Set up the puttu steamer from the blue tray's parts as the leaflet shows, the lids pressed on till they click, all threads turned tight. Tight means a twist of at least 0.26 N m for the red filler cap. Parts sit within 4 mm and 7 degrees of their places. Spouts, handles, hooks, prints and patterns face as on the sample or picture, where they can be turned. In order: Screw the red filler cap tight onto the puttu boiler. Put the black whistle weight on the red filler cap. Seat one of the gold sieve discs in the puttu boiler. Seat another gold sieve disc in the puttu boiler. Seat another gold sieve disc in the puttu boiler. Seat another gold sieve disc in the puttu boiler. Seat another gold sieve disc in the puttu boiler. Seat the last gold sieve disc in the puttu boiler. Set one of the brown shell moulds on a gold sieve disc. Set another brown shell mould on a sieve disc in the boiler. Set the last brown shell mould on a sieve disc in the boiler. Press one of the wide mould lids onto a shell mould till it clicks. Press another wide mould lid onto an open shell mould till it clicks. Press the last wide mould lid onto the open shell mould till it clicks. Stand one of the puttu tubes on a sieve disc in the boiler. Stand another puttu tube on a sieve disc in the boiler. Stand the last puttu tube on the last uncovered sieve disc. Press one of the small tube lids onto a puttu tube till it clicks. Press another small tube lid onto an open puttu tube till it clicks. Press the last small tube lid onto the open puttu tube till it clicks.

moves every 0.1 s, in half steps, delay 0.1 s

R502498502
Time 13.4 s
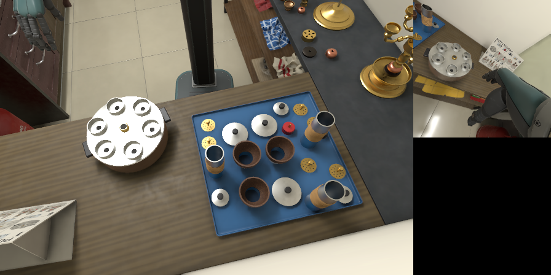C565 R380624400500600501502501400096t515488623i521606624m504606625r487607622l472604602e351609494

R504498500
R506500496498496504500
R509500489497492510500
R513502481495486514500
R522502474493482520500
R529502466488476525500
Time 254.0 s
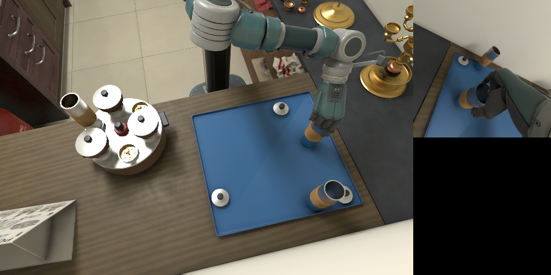C565 R574663341500600501489500401042t515507625i515586625m506544574r490540566l479539559e496594369

R500502502t500503500i500495500
R500500502t500503500i500495500
R500498502t500503500i500495500
R502496502t500503500i500495500
R502494502t500504500i500499500
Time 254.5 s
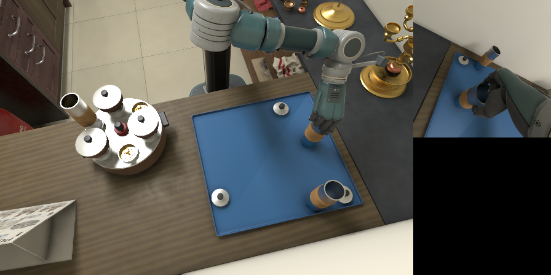C565 R574664341499600501489500401034t515512625i515578625m506544574r490540566l479539559e496594369

R502492504t500505499i501494499
R500488504t501517498i502482497m500500497r500500497l500500498
R500474502t502528494i503471492l501500497
R494458502t503531493i504469491m500500497r500500497
R470434498500502500500t503534491i505468490m500500497r500500497l501501497
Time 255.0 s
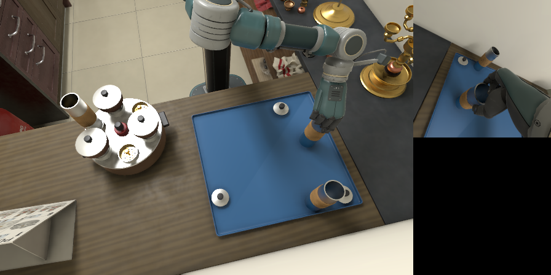C565 R574661341500600501489501401030t515514624i515575625m506544572r490540564l479539558e496593369

R438420495500504500500m500500497r500500497
R406424491500504500500i503468490m500500497r500500497l500500498
R384440489500504500500t503532492m500500497r500501497l500500498
R375450487500506500500
R373456487500506502500t504532492m500500497r500501497l500501498
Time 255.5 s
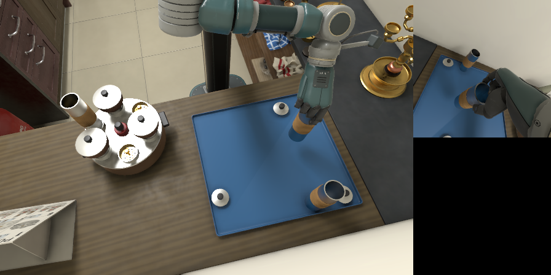C565 R556644339500600500486500401029t515515624i518575626m506544567r490541560l479540554e476584369

R375458487500506502500
R374458489502506502500
R372458489502506500500t505533492m500501498r500501499l500501499e383500537
R372458489500506500500e386506544
R373458487500506500500e394514548
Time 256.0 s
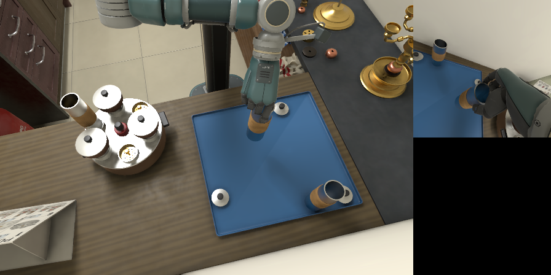C565 R522633335500600501481501402030t515515624i517575626m506544564r490542557l478541552e444582376

R375458487500506502500
R375458487500506502500
R374458489500506502500
R373458487500506500500
R373458487500506500500
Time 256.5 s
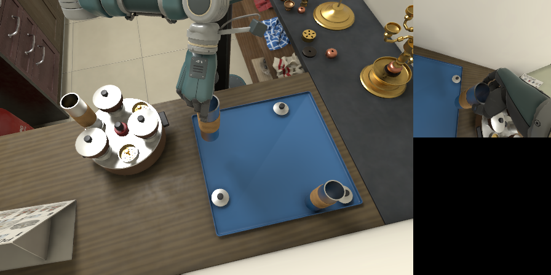C565 R487623331500600501476501403030t516515624i517575625m506545563r490542557l478541551e419588390

R373458487500506500500
R374460489500506502500
R372468489500506502500
R371478488500506500500
R373504487500506500500
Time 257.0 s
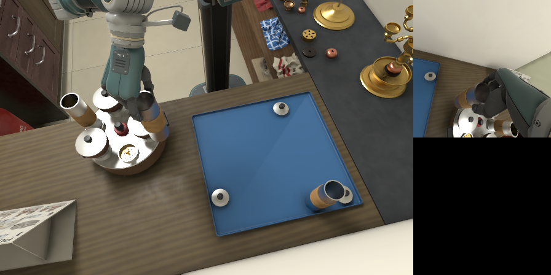C565 R453613327500600501471501404030t516515624i517575625m506545563r490542557l478541551e405598402

R385532487
R418568492500504502500
R456590497
R486582501
R498556504
